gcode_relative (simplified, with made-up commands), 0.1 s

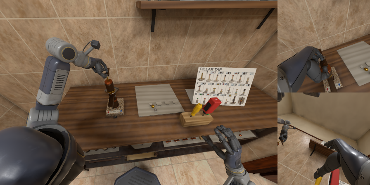R 377 -236 175, 70 71 7, -12 2 99, 96, tips 15 -12 123, 21 106 124, 4 106 125, -13 107 122, -28 104 102. L 488 341 313, 18 -37 -91, -90 -44 0, 12, tips 18 -28 107, 18 -65 108, 6 -45 63, -10 -43 56, -22 -42 51. Base. Head 18 44. Camera 111 27 614, 68 22 -70, 31 -95 0

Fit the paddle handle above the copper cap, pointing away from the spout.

T2 G91 G1 X0.4 Y-0.2 Z-0.7 A0.0 B0.0 C0.0 S0.0
